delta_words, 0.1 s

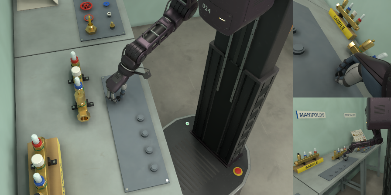R -106 1102 816, -1 100 0, -80 -1 -60, 13, tips 13 25 105, 21 50 106, 5 51 105, -8 34 56, -18 33 51. Base. Camera 1123, 0 80 60, 100 0 0

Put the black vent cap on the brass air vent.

R right 0 close 13t500505499i499497499m500499499r499500500l501500499 B500500500
